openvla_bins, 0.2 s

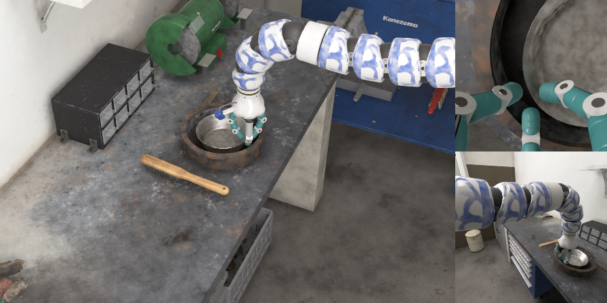R 53 -42 2043, 0 74 68, -6 -67 74, 19, tips 0 -18 147, 15 9 147, -15 9 147. Camera 1400, 0 -74 -67

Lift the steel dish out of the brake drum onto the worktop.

125 132 133 130 126 131 35 128 128 128 128 128 128 128 128 128
